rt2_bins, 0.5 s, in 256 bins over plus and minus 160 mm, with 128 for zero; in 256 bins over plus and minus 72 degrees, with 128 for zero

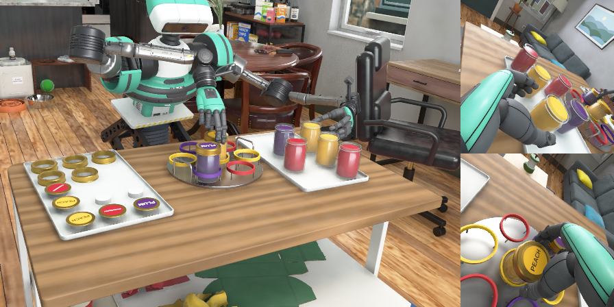R 578 -142 106, 2 1 -100, 93 -37 2, 80, tips 15 0 124, 24 95 126, 6 95 125, -10 41 62, -21 39 57. L 652 260 90, -25 -94 -24, -97 26 0, 82, tips 15 2 124, 21 -96 126, 4 -96 126, -13 -96 122, -28 -95 107. Base. Camera 1612 -965 580, -70 60 -37, 63 77 6

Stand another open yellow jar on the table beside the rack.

0 129 89 149 128 128 124 70 128 130 128 128 126 128 128 126 128 127 127 130 128 128 130 122 96 108 128 128 127 35 128 128 128 128 128 128 128 128 128 128 128 128 128 128 128 128 128 128
